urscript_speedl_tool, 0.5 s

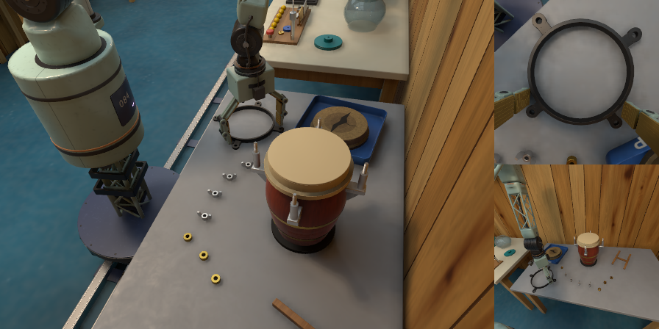R -27 784 907, 0 100 -1, 90 0 43, 176. Base. Camera 1470, -5 72 70, 100 7 0

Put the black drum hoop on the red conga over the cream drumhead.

speedl(in_tool([0.000, 0.000, 0.000, 0.00, 0.00, 0.00]), a=5)
rq_move(38)
set_base([0.000, 0.000, 0.000])
